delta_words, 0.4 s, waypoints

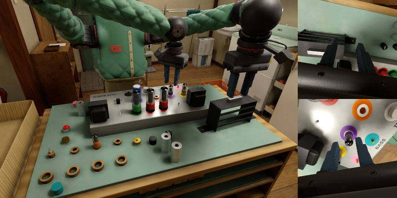R 95 332 699, 0 100 0, -83 0 56, 32. L 264 260 476, 0 100 0, -97 0 -25, 36. Base. Camera 470, 0 51 86, 100 0 0

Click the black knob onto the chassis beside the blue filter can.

R left 24 up 58 near 67 cw 14 open 8 L right 0 B500500500
